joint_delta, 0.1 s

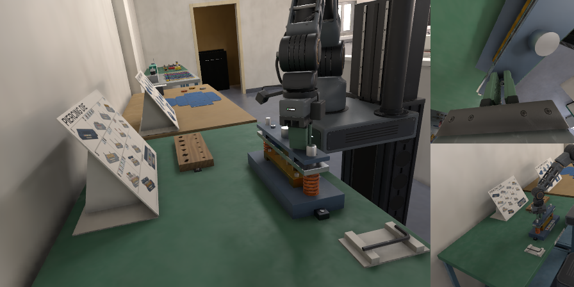R joints -52 24 111 0 45 -80, 319 335 142, 0 0 -100, -74 -67 0, 10. Torso joints 569. Base. Camera 592 870 371, -14 -93 -34, -98 19 -11

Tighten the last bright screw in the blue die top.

R499496506500498786490 B500500500
